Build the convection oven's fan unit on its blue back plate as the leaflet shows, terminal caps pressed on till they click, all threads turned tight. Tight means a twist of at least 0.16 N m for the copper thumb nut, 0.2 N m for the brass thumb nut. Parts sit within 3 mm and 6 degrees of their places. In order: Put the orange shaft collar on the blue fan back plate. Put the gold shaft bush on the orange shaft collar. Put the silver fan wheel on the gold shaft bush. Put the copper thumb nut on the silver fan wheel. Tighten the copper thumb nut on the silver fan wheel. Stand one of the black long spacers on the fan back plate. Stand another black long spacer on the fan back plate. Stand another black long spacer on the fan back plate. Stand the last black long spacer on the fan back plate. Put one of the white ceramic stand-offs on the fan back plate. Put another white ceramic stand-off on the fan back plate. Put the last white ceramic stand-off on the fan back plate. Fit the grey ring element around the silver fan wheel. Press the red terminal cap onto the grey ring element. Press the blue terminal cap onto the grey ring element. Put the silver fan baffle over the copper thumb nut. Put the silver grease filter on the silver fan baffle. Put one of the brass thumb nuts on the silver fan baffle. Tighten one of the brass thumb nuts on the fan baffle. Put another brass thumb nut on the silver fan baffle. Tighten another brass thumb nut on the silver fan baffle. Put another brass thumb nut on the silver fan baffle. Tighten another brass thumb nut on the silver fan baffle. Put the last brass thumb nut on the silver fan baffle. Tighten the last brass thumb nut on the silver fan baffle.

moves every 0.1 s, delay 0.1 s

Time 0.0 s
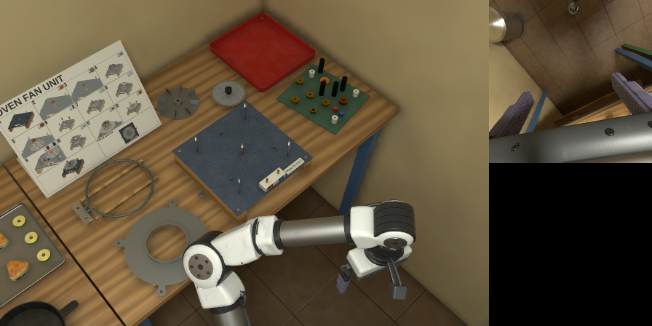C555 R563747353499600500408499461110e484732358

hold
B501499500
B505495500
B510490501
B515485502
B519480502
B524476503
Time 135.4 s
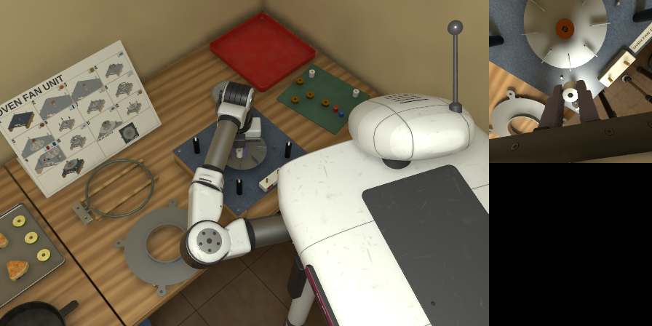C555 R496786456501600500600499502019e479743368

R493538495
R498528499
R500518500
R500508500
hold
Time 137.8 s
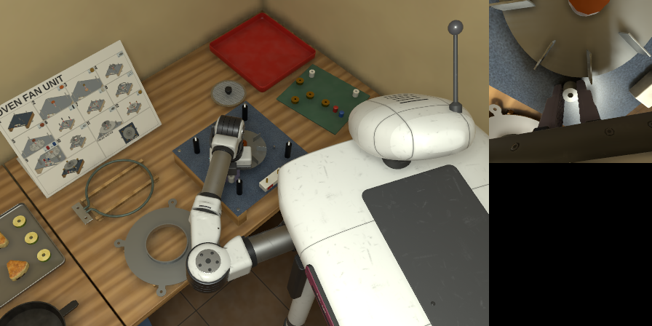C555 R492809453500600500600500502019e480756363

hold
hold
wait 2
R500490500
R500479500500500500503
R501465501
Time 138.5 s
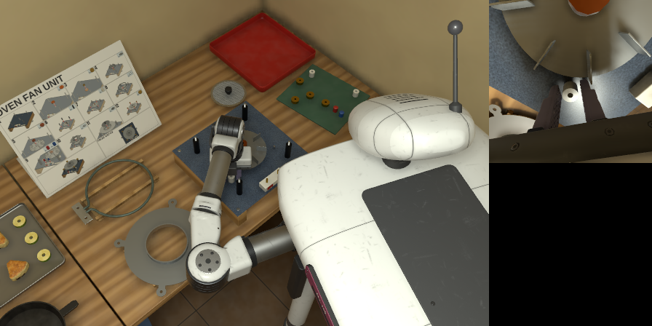C555 R492808453500600500600500502028e480755363

R503455505
R509452514500499500500
R515455525500497500500
R521465536500496500500
R525475544500494500500
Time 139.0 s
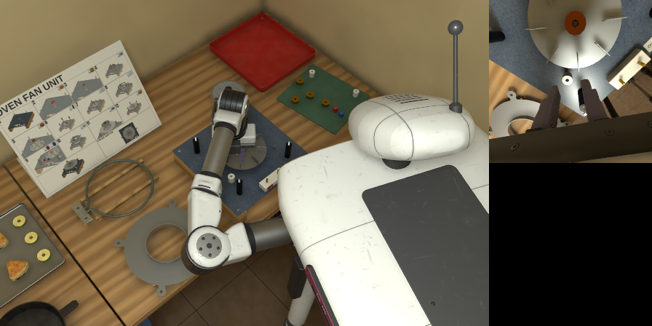C555 R495787458500600500600500504031e479743370

R528485548500493499500
R529491549500491499500
R530497550500491500500
R530501550500491500500
R529504550500490500500
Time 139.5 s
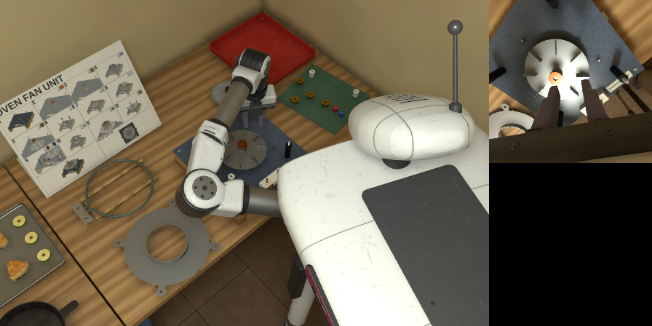C555 R509779482500600499599500517031e476731399

R529506550501490500500
R529508549501490500500
R529510549501491500500e513503554
R528512549501491500500e516504553
R528514549500490500500e520504552
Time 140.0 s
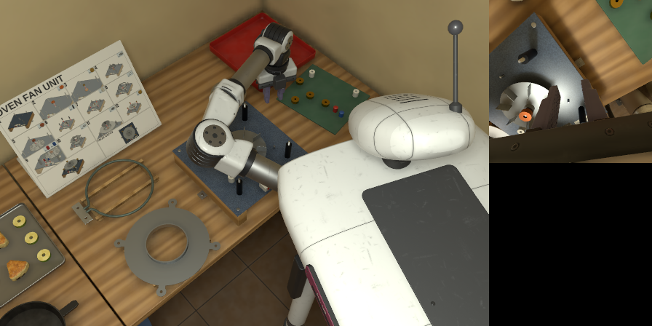C555 R524782508500600499594500534031e481727428

R528515549500490500500e523505550
R528516548501490500500e525509549
R528517548501491500500
R527519547501491500500
R527520547501491500500
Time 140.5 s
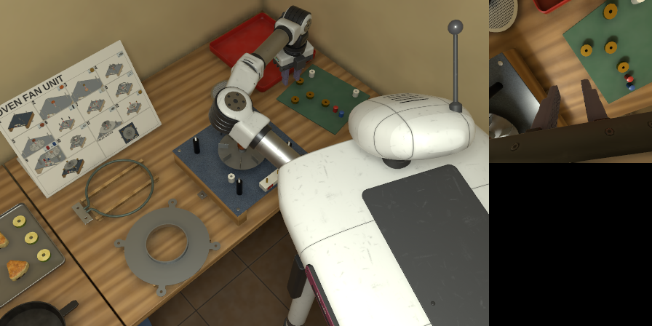C555 R538789532500600499587500549031e493731454

R527521547500490500500
R527523547500491500500
R526525546500492500500
R524528544501494500500
R523529541501496500500
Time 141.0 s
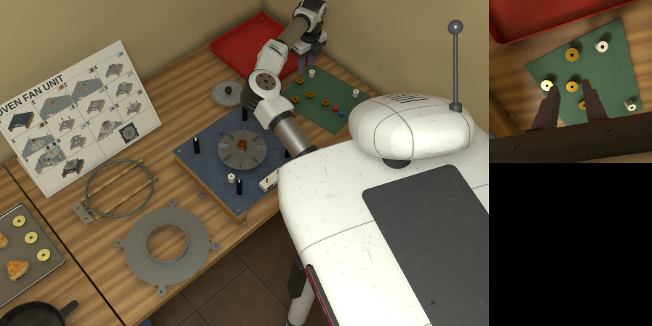C555 R553800556500600499578500563031e513739476

R517531531
R510530520501499501500
R503525509
R501517503
R499509500
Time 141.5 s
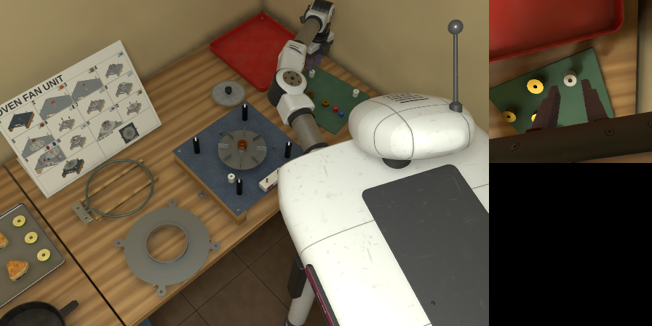C555 R561814570500600500575500566031e529749486

hold
hold
hold
R499508500
R499515500
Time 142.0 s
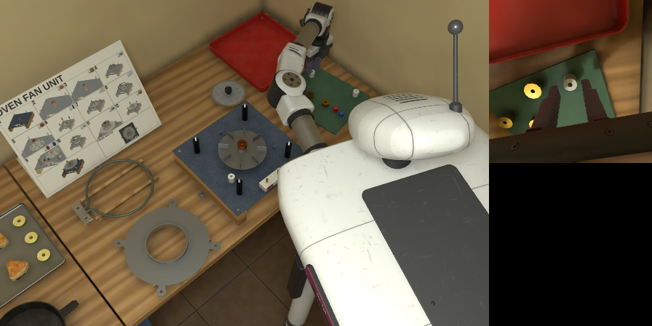C555 R560816570500600500575500566031e528751486

R499518500
R500514501
R501508500
hold
R500500500
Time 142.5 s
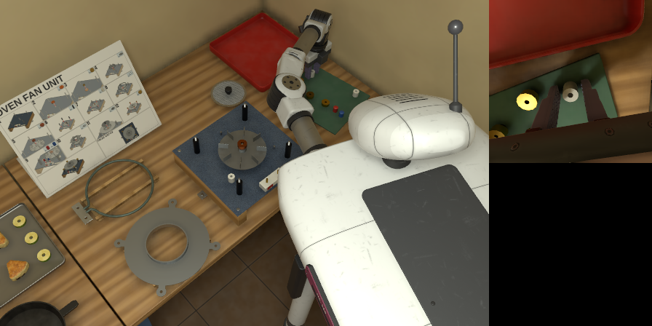C555 R560823570500600500575500566031e528754486

R499500500499500500469
hold
hold
hold
hold
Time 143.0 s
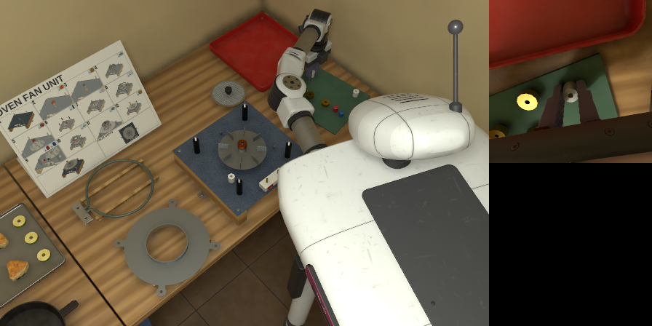C555 R560823570500600499575501566018e529754486

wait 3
R500491500
R498480498
R491468491
R482462482
R473462474500498499500
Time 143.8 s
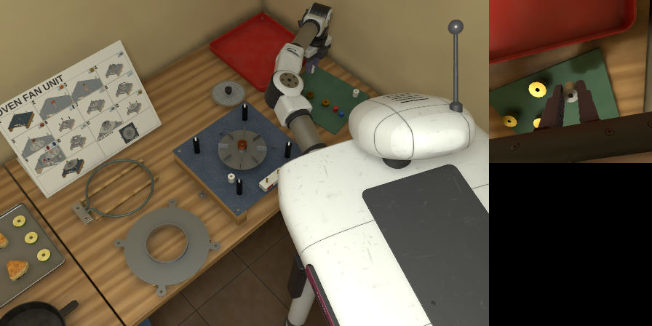C555 R558814568500600500575501566018e527750485

R468466469500497499500
R464470466500497500500
R462473464499496500500
R461477462499495500500
R461480461499495500500
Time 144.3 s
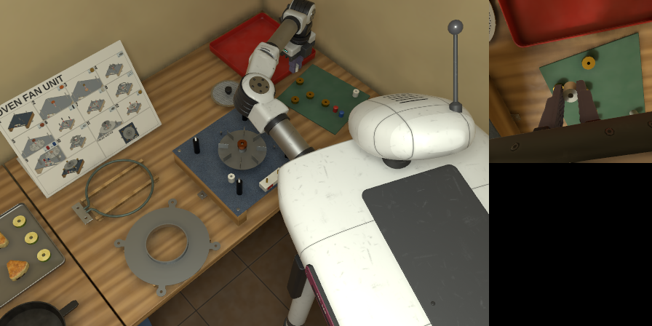C555 R541798551500600500571500570018e506738470

R461481461500496500500
R460483461500496500500
R459485461499496500500
R459487460499495500500
R459489460499495500500e477495454
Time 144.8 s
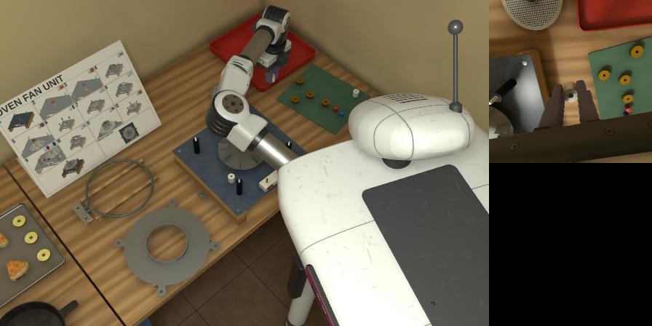C555 R520789531500600500566500575018e490730449

R459491460500495500500e475509455
R458494460500496499500e477513455
R458497460500496500500e482507454
R458501459499496500500
R460506460499496500500
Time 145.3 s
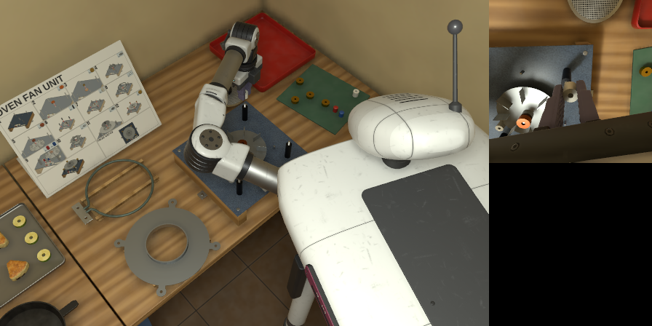C555 R499786511500600500560500580018e479731425

R462517463499496500500
R467527468
R478533479500499500500
R489533489
R497526497
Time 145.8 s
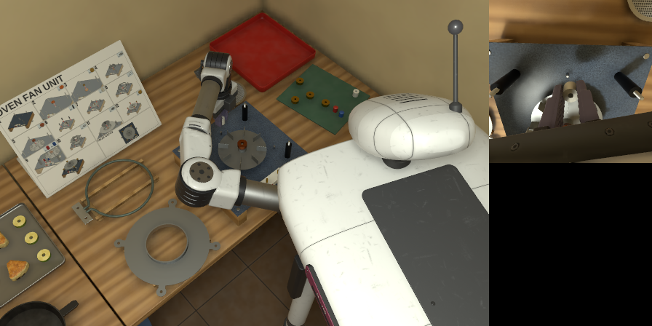C555 R484795495500600500556500583018e474736405

R500517499
R501508500
R500503500
hold
hold
hold
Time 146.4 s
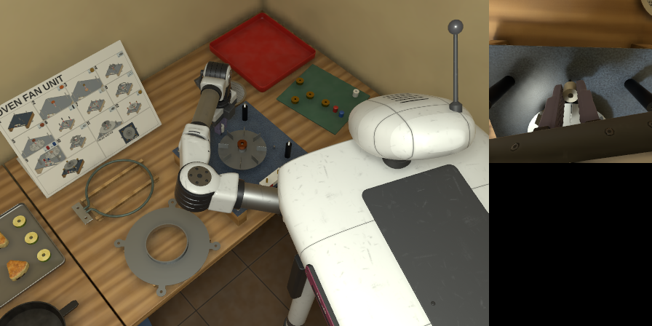C555 R483803495500600500556500583018e473740405

R500502500
R499504500
R499506500
R500505500
R500505500
R500505500
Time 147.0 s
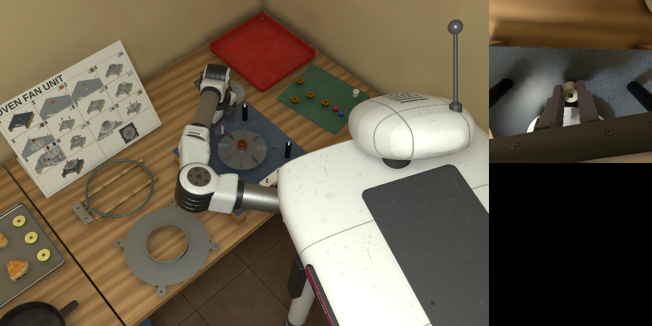C555 R483805495500600500556500583018e473741405

R500506500
R500505500
R500505500
R500505500
hold
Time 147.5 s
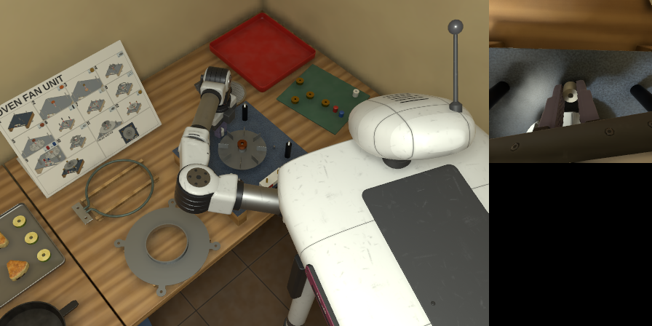C555 R483808495500600500556500583018e473742405

hold
hold
hold
hold
R501501500
hold
hold
R500502500500500500510
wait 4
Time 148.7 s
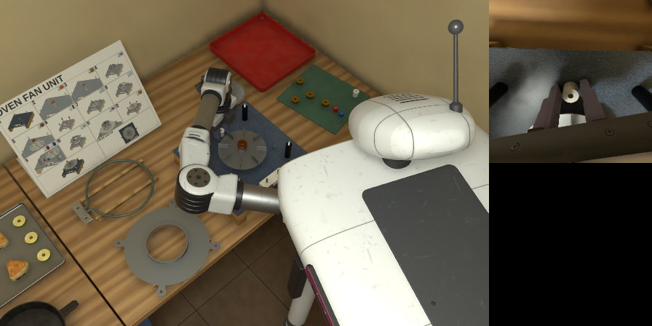C555 R483809495500600500556500583028e473743405

hold
R500496500
R500490500
R500480500
R500469500
R500463500
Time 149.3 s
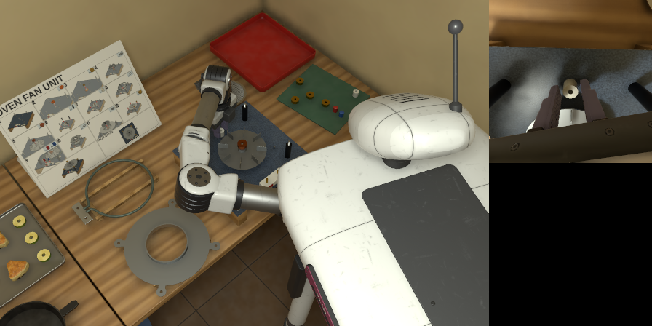C555 R483805495500600500556500583028e473741405

R499462500
R500467500
R500475500
R500486500
R500494500
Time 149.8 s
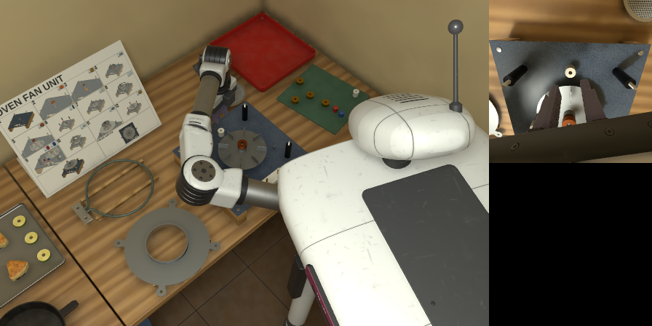C555 R483788495500600500556500583028e475733404

hold
hold
hold
R507498504500500500503
R516496508
R530497515500499500500
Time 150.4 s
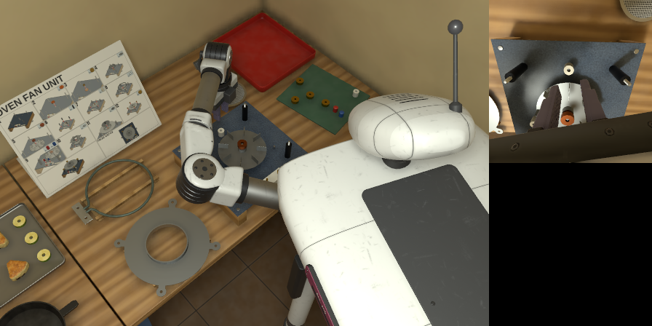C555 R485786496500600500556500583028e476732405

R542500520500497500500e503498526
R550503523500495500500
R552506524500493500500
R553507525500491500500
R553507525500489500500e510504542
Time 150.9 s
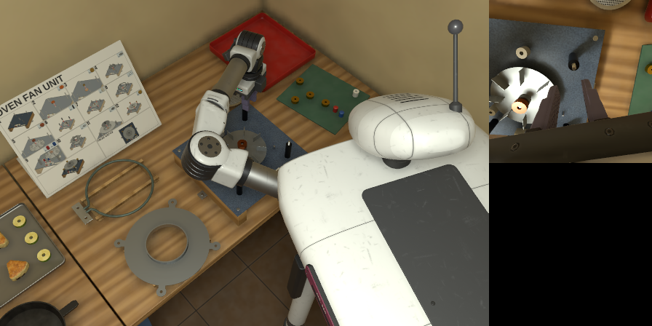C555 R507787506500600500549500587031e478729418

R553508525500488500500e509513543
R552509525500488499500e513510543
R553509525500488499500e518502542
R553509524501488500500e522499542
R553510524501489500500
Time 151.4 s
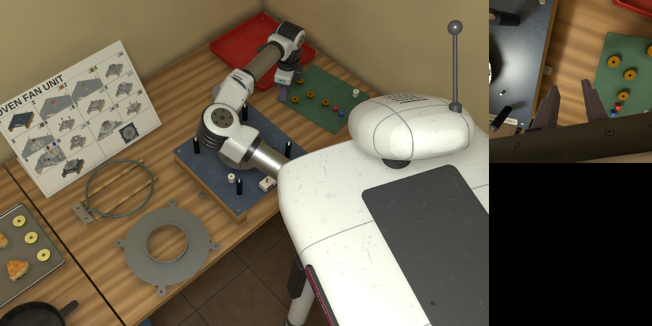C555 R535791519500600499530501595031e485732440

R552511525500489500500
R552511525500488500500
R552511524500488500500
R552512524501488500500
R551514524500489499500
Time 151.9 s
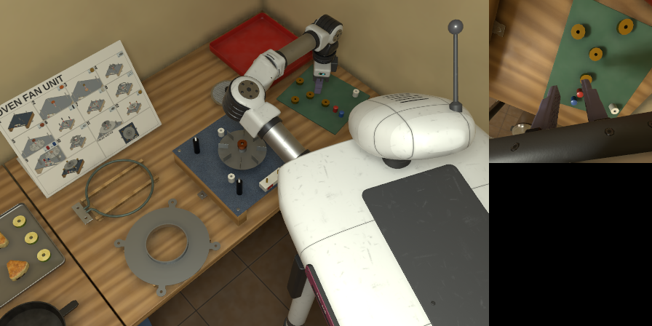C555 R561797531500600499509501600031e500732462

R551515524500489499500
R551516523500489500500
R550518523501491500500
R547520522501494500500
R535524517
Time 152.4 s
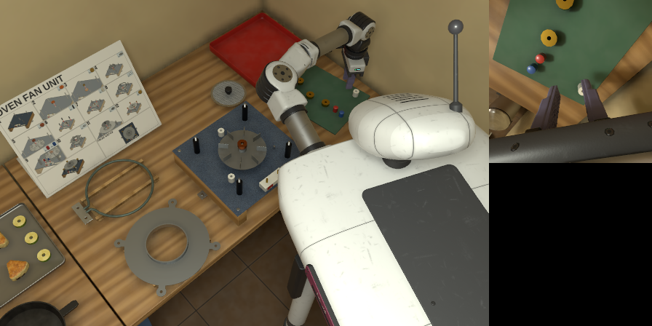C555 R587805544500600499491501600031e521737479

R523526511500499500500
R510522505
R503516501
R499508500501500500500
hold
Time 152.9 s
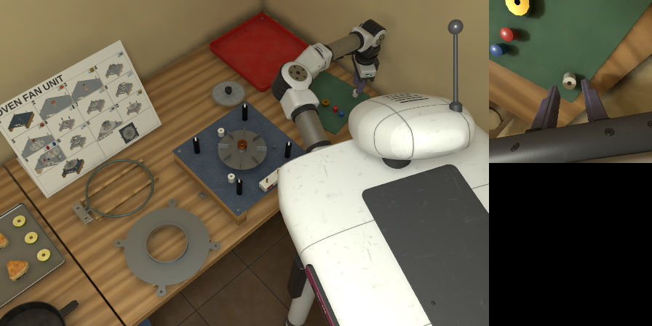C555 R596816547500600499490501599031e531743486

R500500500
hold
R500501500
R500508499
R499515499
R499517499
R499514499
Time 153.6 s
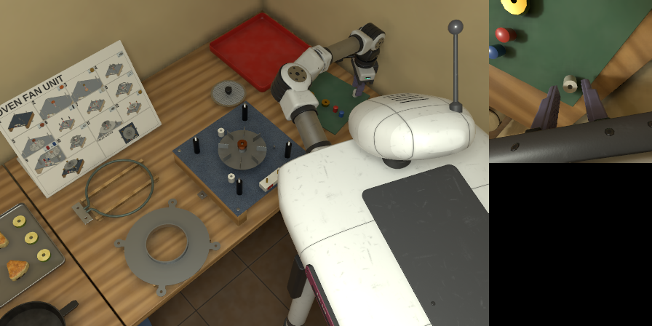C555 R596819547500600500490500599031e531745486

R500508500
R500503500
hold
R500500500500500500469
hold
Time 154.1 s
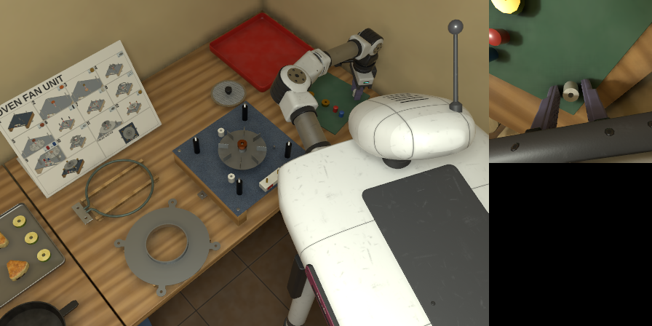C555 R595823547500600500490500599031e531747486

hold
hold
hold
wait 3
R500492499
R497483497
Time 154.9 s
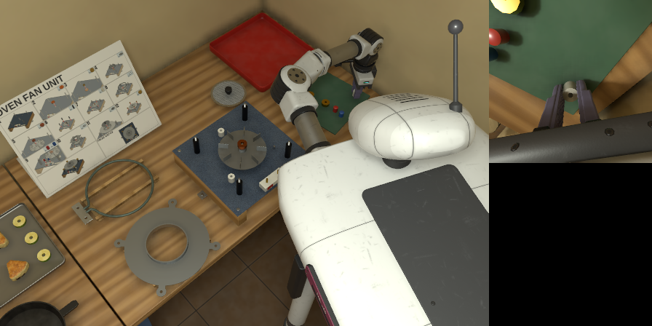C555 R595823547500600500490500599019e531747486

R488474489
R477472480
R468474472500501500500
R464477467500502500500
R462480465499503500500
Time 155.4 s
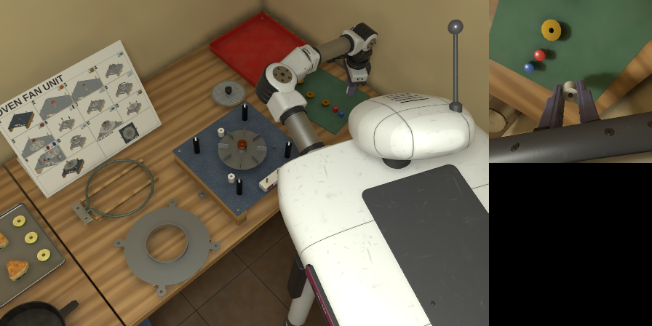C555 R585810538500600501490499600019e521739480

R462482464499503500500
R461484464499503500500
R460485464499504500500
R460486463499504500500e463495459
R460487463499503500500e462504457
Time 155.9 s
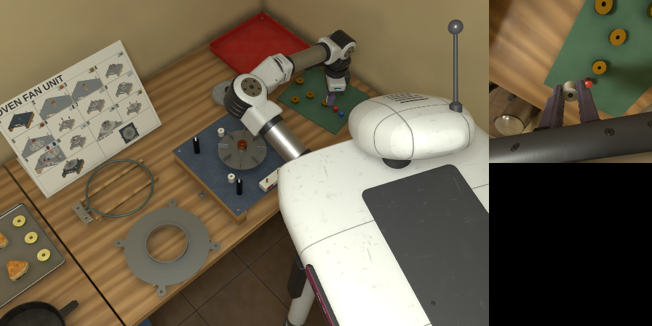C555 R566802520500600500496500600019e501730462

R460489463500503500500e465505455
R459490463500504500500e470501452
R459490463499504500500
R459491463499503500500
R459494463500503500500
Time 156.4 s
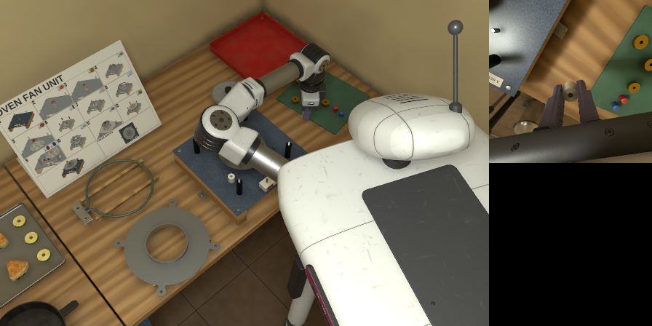C555 R545796501500600500502500600019e484730438

R460496463500503500500
R461500464
R464505467499502500500e490510451
R475513477e492514466
R486519487
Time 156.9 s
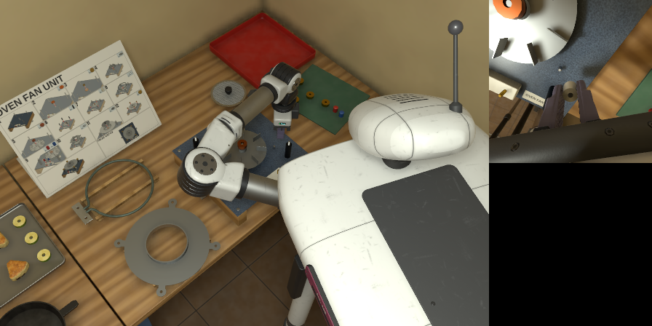C555 R526796483501600500507500600019e476732409

R495520496
R498515499500500501500
R500508500
hold
hold
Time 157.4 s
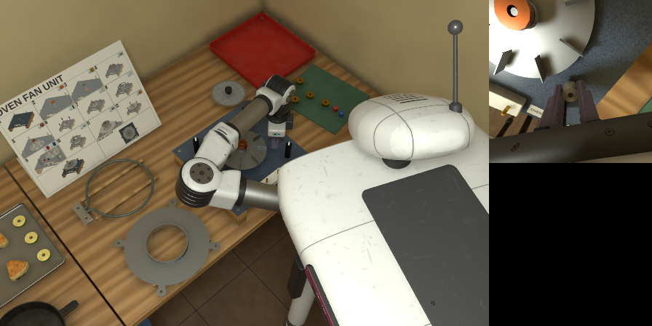C555 R524803481500600500507500600019e474736405

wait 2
R500500500
R499502500
R499504499
R499505499
R500505500
R500505500
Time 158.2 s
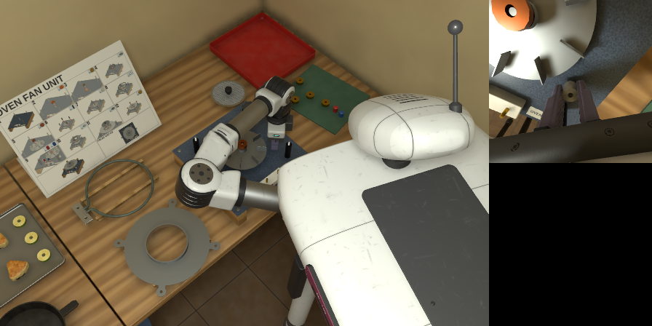C555 R523805480500600500507500600019e474737405

R500506500
R500506500
R500506500
R500505500
R500505500
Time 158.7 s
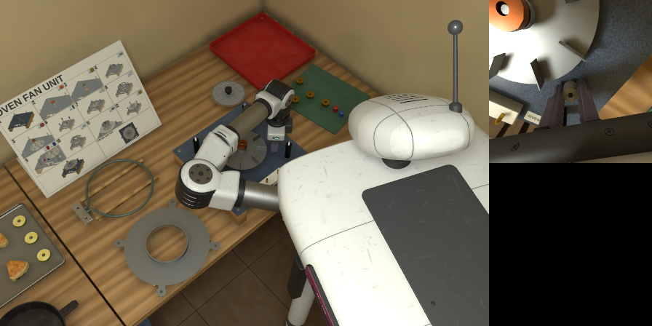C555 R523808481500600500507500600019e474738405

hold
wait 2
R500501500500500500510
R500501500500500500509
hold
hold
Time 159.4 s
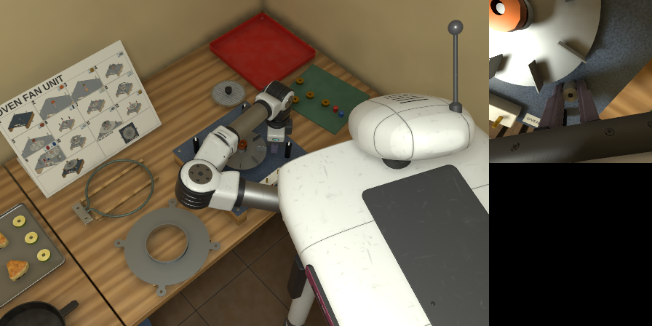C555 R523809481500600500507500600024e474739406

R500496500
R500490500
R500480500
R500470500
R499463500
